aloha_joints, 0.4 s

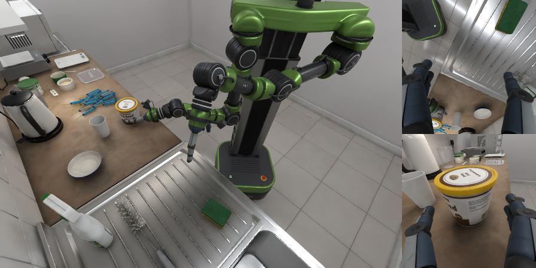R joints 69 -6 124 -2 -40 102, 178 -748 66, -36 -89 -27, -93 38 1, 126, tips 0 -75 146, 12 74 147, -12 74 147. L joints -58 79 40 -24 -86 -146, 513 -397 248, 0 0 -100, 94 -34 0, 126, tips 0 75 145, 12 -74 147, -12 -74 147. Torso joints 496. Camera 941 -386 765, -67 0 -74, -4 100 3
[-1.018, 1.375, 0.694, -0.412, -1.492, -2.556, 1.00, 0.000, 0.075, 0.145, 0.012, -0.074, 0.147, -0.012, -0.074, 0.147, 1.212, -0.101, 2.162, -0.042, -0.703, 1.786, 1.00, 0.000, -0.075, 0.146, 0.012, 0.074, 0.147, -0.012, 0.074, 0.147, 0.496]

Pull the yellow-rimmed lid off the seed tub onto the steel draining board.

[-1.018, 1.373, 0.700, -0.411, -1.495, -2.558, 1.00, 0.000, 0.075, 0.145, 0.012, -0.074, 0.147, -0.012, -0.074, 0.147, 1.307, -0.021, 2.036, 0.108, -0.659, 1.647, 1.00, 0.000, -0.075, 0.146, 0.012, 0.074, 0.147, -0.012, 0.074, 0.147, 0.496]
